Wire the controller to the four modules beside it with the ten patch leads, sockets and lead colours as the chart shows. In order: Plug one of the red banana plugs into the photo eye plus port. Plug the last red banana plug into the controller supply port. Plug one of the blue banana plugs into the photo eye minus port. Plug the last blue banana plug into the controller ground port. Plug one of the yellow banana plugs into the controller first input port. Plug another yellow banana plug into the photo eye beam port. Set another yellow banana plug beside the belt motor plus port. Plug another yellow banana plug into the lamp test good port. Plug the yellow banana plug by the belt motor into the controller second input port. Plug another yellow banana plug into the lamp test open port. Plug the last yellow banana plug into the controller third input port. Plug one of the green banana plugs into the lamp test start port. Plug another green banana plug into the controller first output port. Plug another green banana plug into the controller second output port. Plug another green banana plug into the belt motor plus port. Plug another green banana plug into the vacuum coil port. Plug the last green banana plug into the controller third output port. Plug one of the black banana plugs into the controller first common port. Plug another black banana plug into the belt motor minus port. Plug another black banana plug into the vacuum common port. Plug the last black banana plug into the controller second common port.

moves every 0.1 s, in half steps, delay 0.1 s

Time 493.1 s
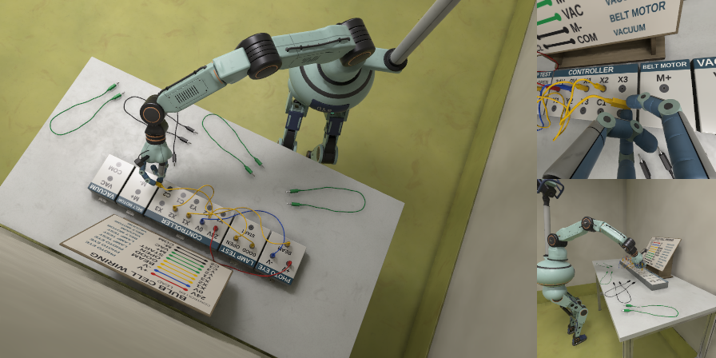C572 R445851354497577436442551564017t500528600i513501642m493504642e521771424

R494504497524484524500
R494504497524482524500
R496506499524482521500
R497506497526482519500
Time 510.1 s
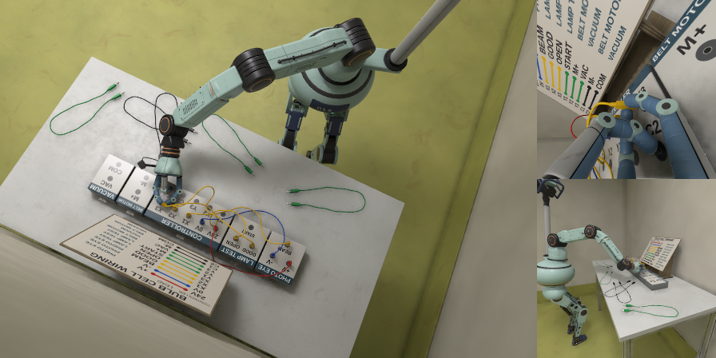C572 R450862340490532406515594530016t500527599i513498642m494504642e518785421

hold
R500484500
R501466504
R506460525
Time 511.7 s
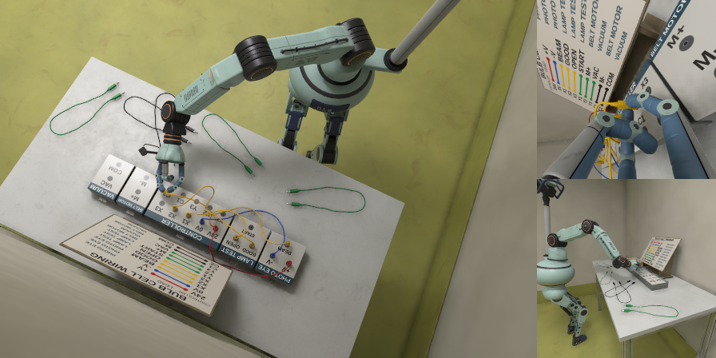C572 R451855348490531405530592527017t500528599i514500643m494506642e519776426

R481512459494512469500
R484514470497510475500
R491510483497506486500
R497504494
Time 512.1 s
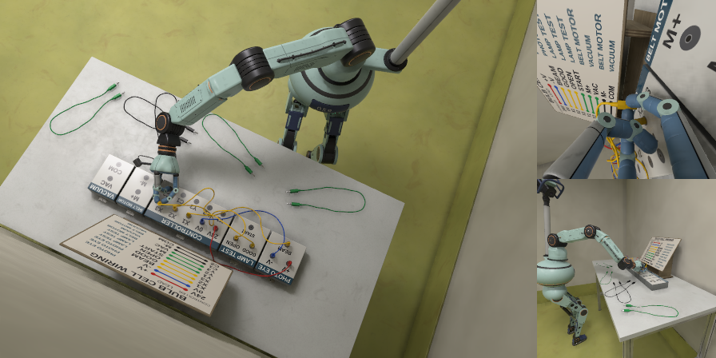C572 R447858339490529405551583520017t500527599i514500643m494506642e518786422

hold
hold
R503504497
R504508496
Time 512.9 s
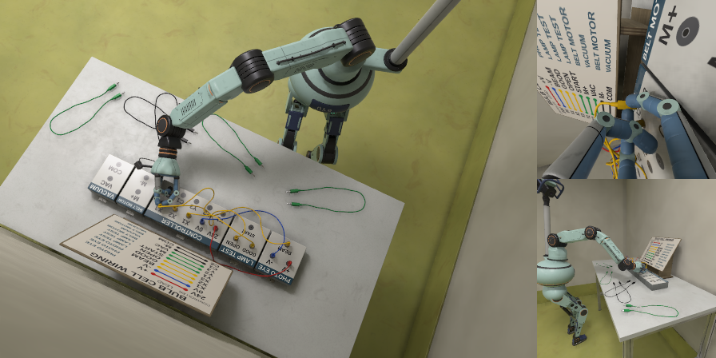C572 R448859339490529405551584520017t500527599i513500643m494506642e518787421

R500514503t500500499
R501516504
Rt500499499m507499497
Ri494506498
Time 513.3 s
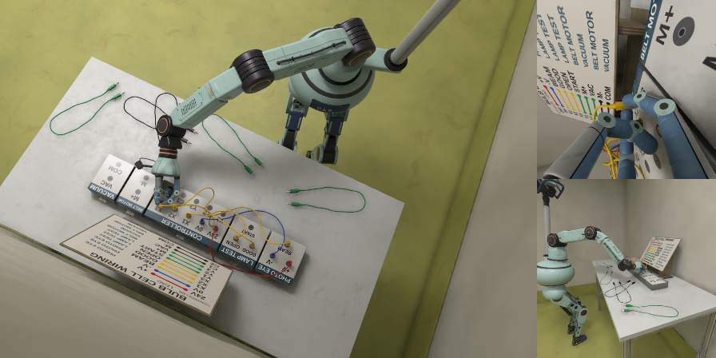C572 R448860339490529405550584520016t500528598i512495642m493504642e518787421

R500512503t500500501m507500497
hold
hold
R500504503
R499498504
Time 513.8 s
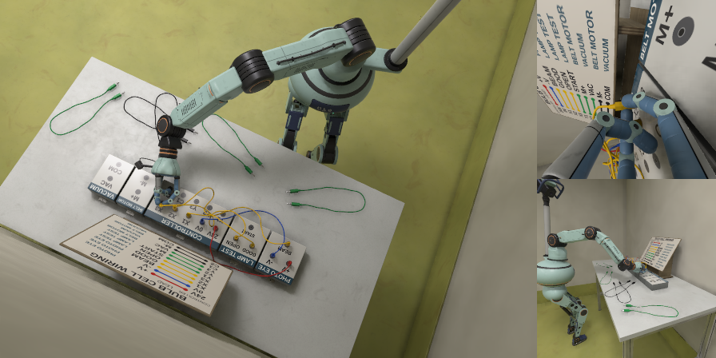C572 R448860339490529405550584521016t500527599i512495642m494505642e518787422

R497496509
R497498511t500500499i493505498
Ri492503497
R500500503m505497497
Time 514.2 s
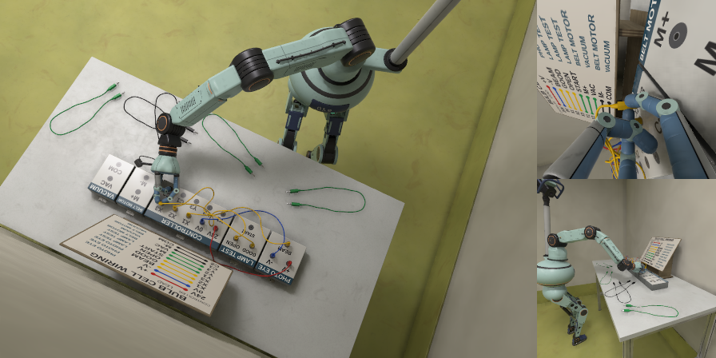C572 R448859341490529405551584520017t500527599i513498643m495507642e517786422

Ri491501496
Rt500500501
hold
R500494497
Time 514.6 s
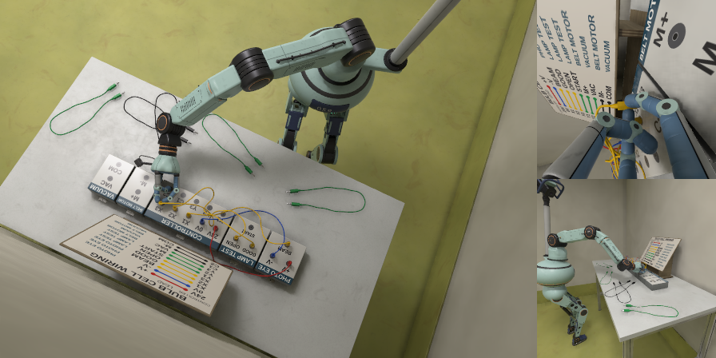C572 R448859341490529405551584520017t500527599i513498643m495507642e517786423

R500492494
hold
R501504499
R500508500
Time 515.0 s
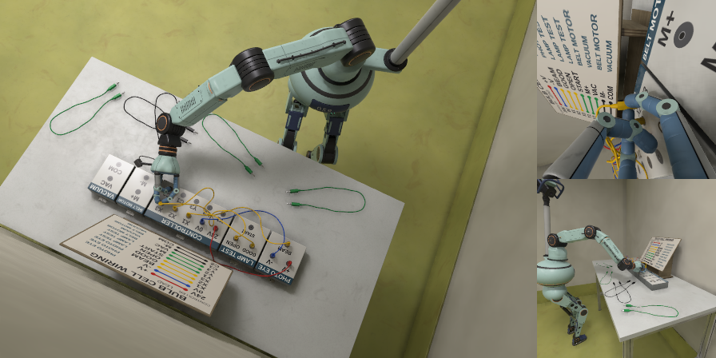C572 R448858340490529405551584520017t500527600i513498643m495507642e517786422

R500510500
R500510503
R501510504
R500510503
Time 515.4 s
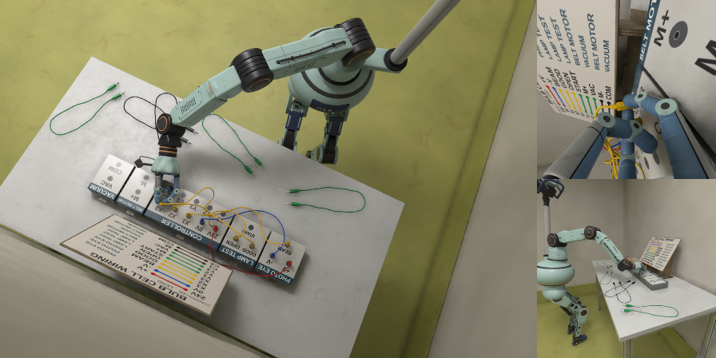C572 R448860340490529405551584520017t500527599i512496642m494506642e517787422

Rm505498497
Rt500500501i493505498
Rt500501502m506498497
hold
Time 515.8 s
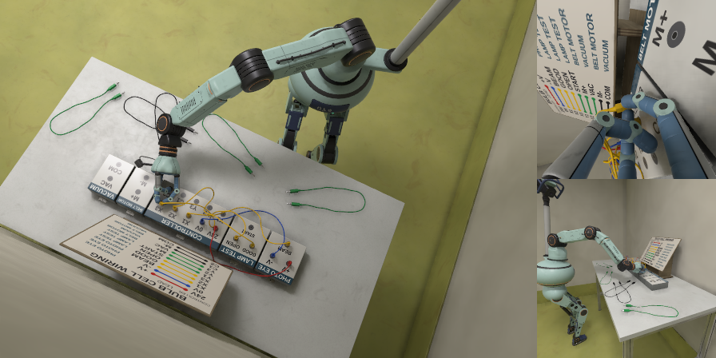C572 R448860340490529405551584520017t500528600i511494641m493506642e517787422

R501498501
R501492501
R503492503t500499498
R506494503i492502497m505496497
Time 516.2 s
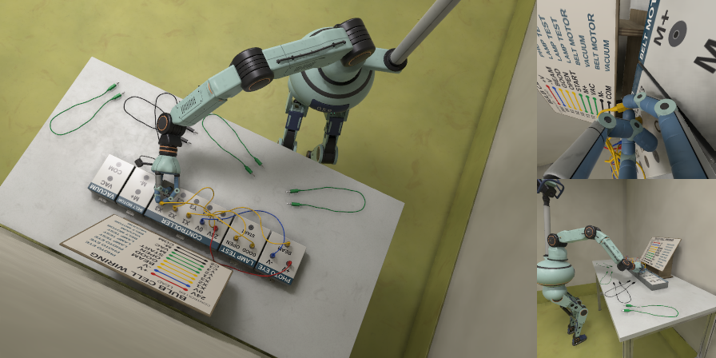C572 R448859341490529405551584520018t500528601i512497642m494508642e517786422

hold
hold
Rt500500501
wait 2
R499500499
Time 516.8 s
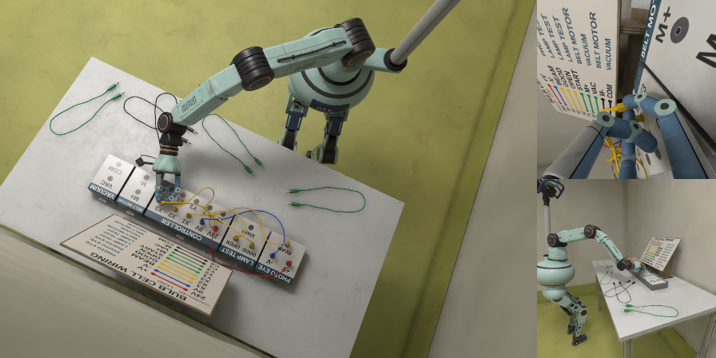C572 R449859341490529405551584520017t500528600i512496642m494508642e518785422

R499498499
R499502499
R500506500
R500508500
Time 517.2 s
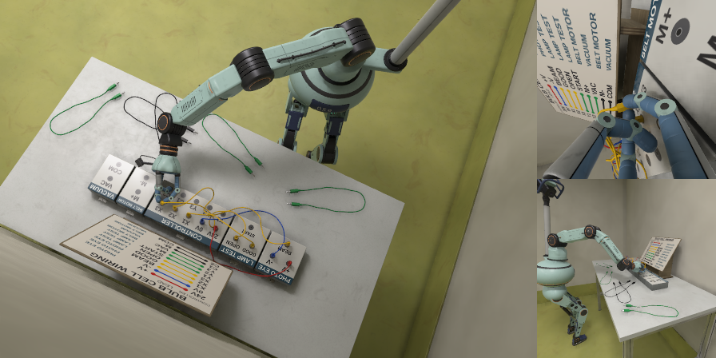C572 R449859341490529405551584520017t500528600i512496642m494508642e518785422

R500510500
R500510500
R501512501
hold
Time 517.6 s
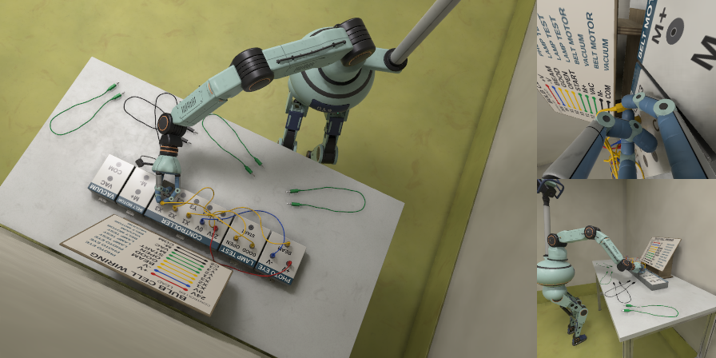C572 R449860341490529405551584520017t500528600i510495641m493507642e517786422

Rt500501501m506498497
Rt500501502i495505499
Rt500500501
R500506500t500499498m505498498
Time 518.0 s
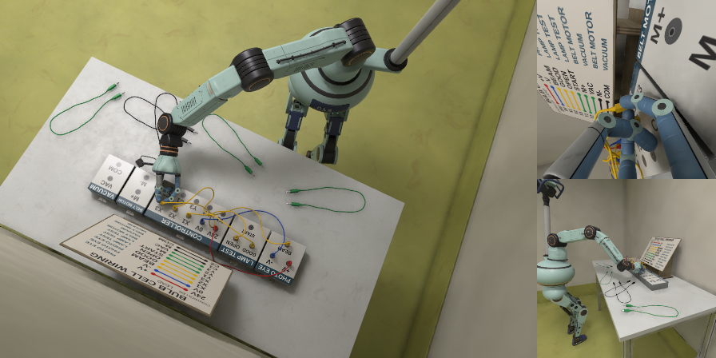C572 R449861341490529405551584520017t500528602i509493640m494507642e517786422

R500492500
R501472501
R507464518t500500499
R515468542
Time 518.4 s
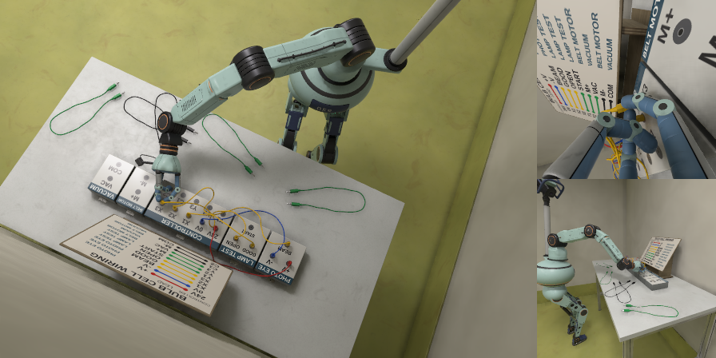C572 R449857341490529405551584520017t500527600i510495641m495509643e518784422

R519484555t500500501i494503498
R519498555
R513506535t500501502
R506502514t500501502
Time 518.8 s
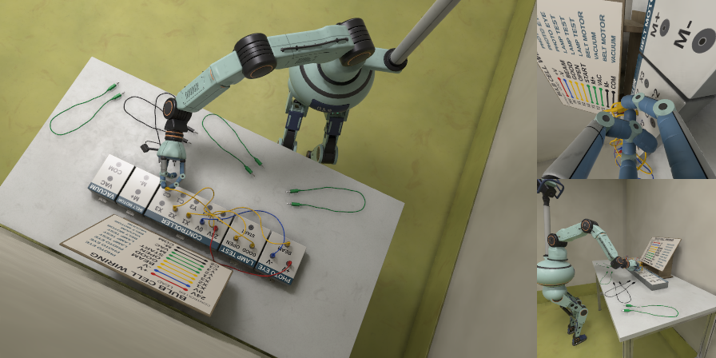C572 R453854353489529405551584519017t500528600i510495641m495509643e518775427

hold
hold
Rt500499497i489506500m505491499
Ri488506500m501487500
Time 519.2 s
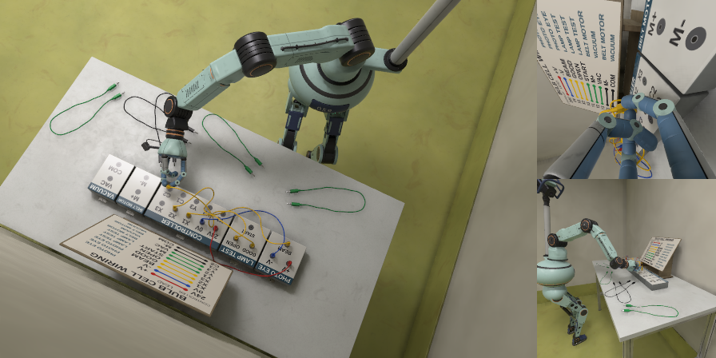C572 R453854353490529405551584520018t500529602i510495641m495509643e518774428

Ri488506500m501487500
Ri486505497m503485497
Rt500500501i483503493m508488493
Ri482502491m511493493
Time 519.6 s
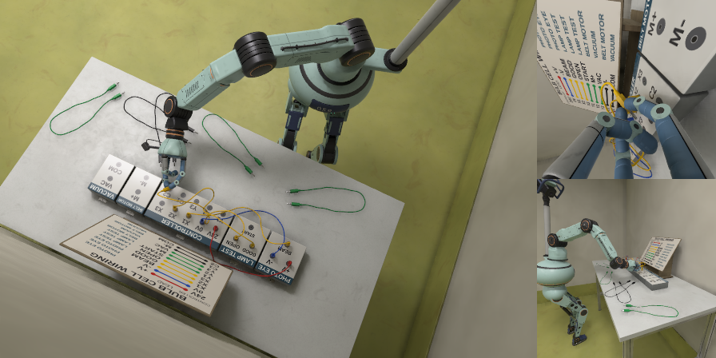C572 R453854353490529405551584520015t500528599i506501645m487496646e518774428

Rt500501502i483502491
hold
hold
Rt500499498i508492500
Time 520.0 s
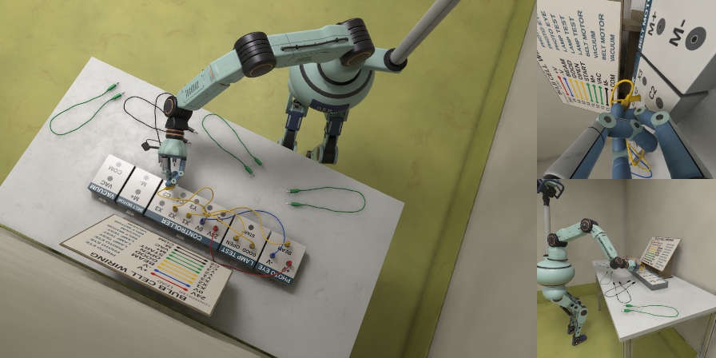C572 R453854353490529405551584520020t500528601i491509640m497488639e518774428

Ri512494502
Ri512494501
Ri512494501
Ri507493501
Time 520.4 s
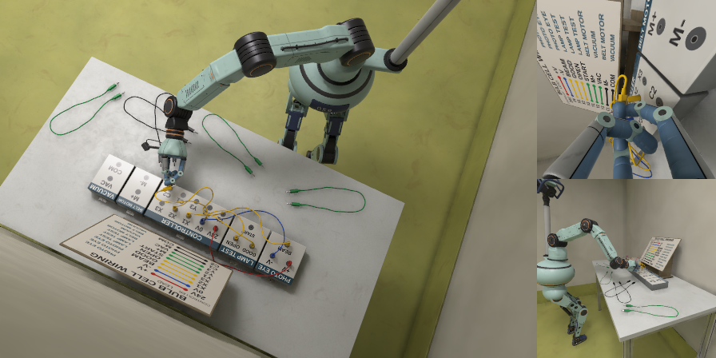C572 R453854353490529405551584520012t500527599i502503641m500489638e518774428

Rt500500501i500497501
Ri495499500
Rt500501502
Rt500501502
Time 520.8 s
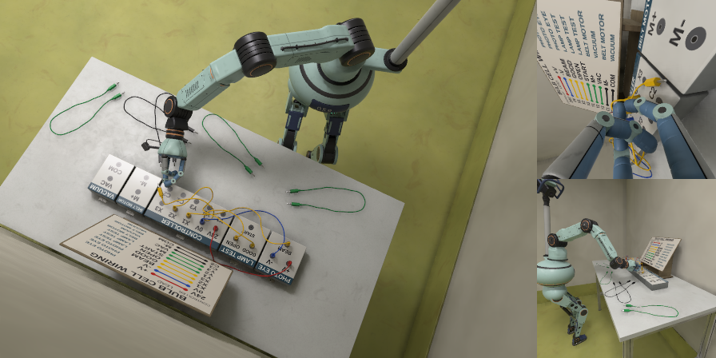C572 R453854353490529405551584520012t500527600i504501643m498490639e518774428

hold
Rt500499498i508505504m497513506
Ri508505502m497513503
Ri508504501m497511502
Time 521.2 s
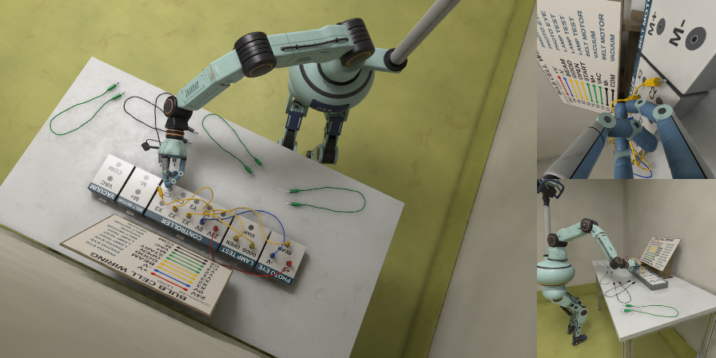C572 R453854353490529405551584520012t500528600i507505645m497495642e518774428

Ri508504500m495507501
Ri509505501m492506502
Rt500501501i507504502m491506503
Rm490506503
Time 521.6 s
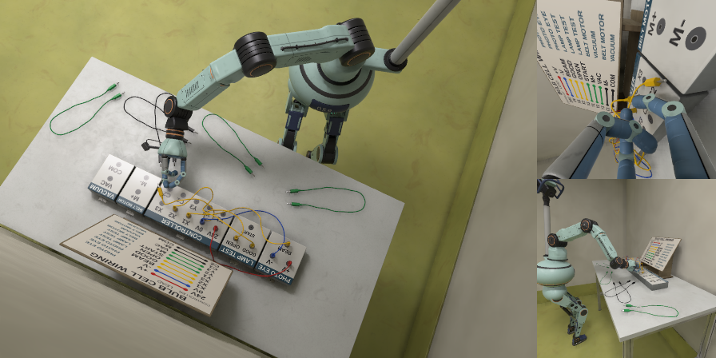C572 R453854353490529405551584520024t500527600i518510646m489506644e518774428

Rt500501502m491505503
Rm494503501
Rt500500502
hold
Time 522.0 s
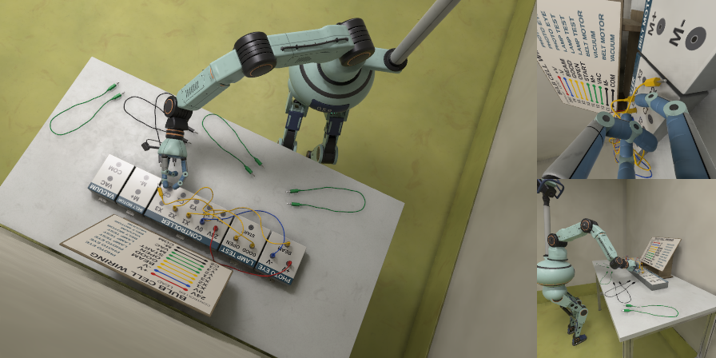C572 R453854353490529405551584520032t500528602i519511647m481511646e518774428

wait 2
R502490521
R503476542
R505468555
R506466556
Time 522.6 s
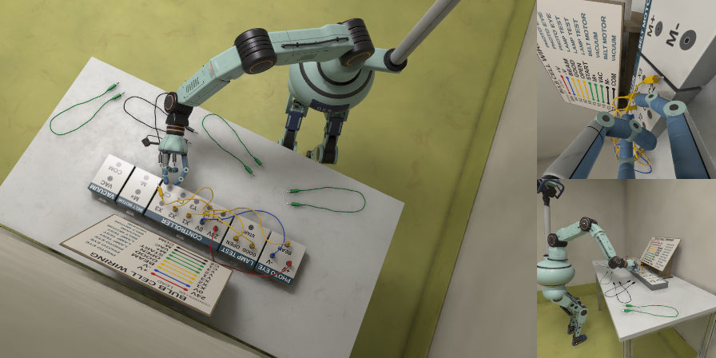C572 R454852358490529405551584520032t500528603i519511647m481511646e518771430

R506470554
R506476545
R503486525
hold
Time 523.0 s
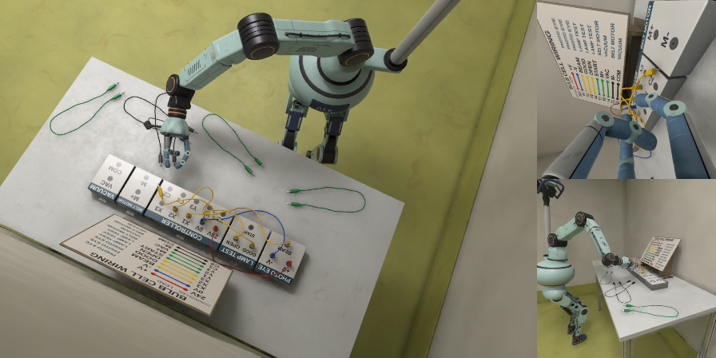C572 R455846370489529405551584520033t500528603i519511647m481511646e520764436

hold
hold
hold
B502496500
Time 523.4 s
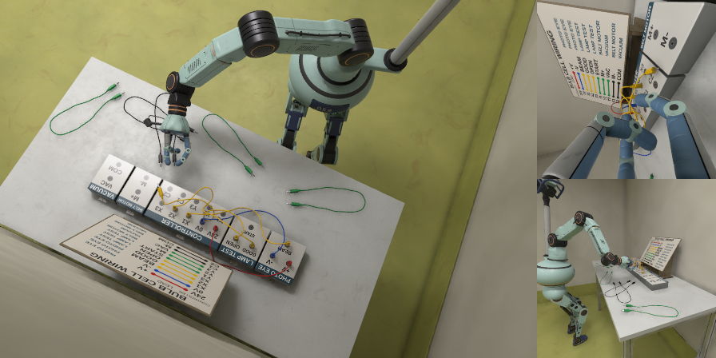C572 R455845370490529405551584520033t500528603i519511647m481511646e520763437

B505489500
B509482500
B512477500
B514472500
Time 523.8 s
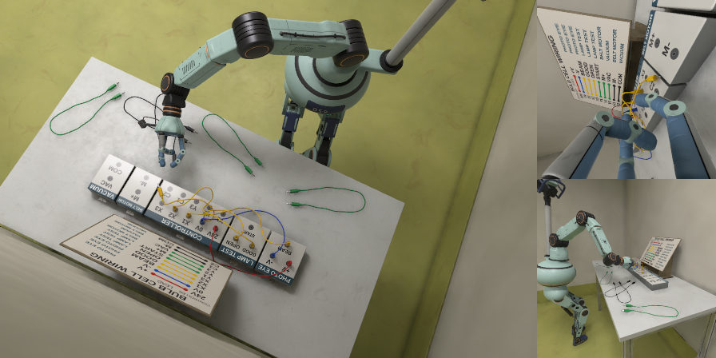C572 R449845368490529405551584520032t500528603i519511647m481511646e515763435

B515469500
R499500501 B516467500
B516468500
B515470500
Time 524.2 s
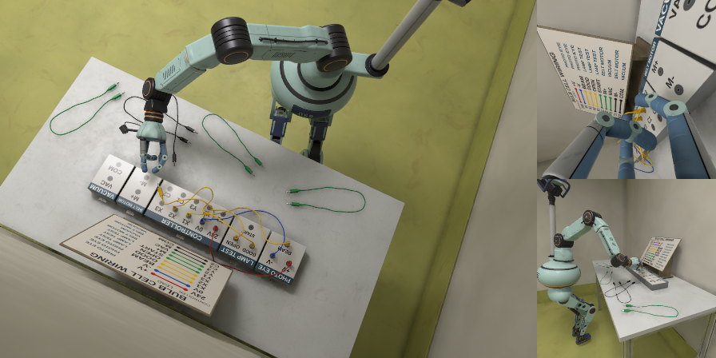C572 R435845363490529405551584520033t500528603i519511647m481511646e501763430

B513474500
B510479500
B508485500
B504492500
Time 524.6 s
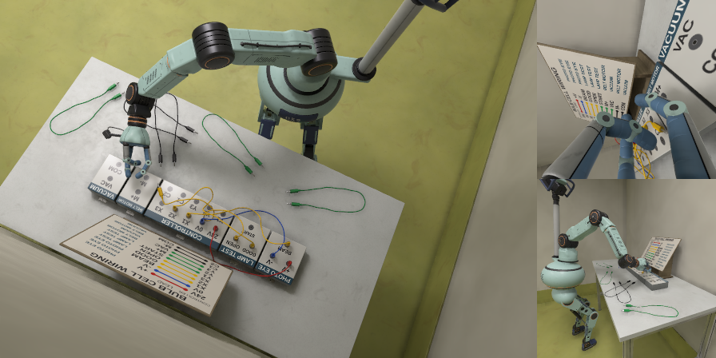C572 R423845358490529405551584520032t500528603i519511647m481511646e487763425

hold
hold
hold
hold
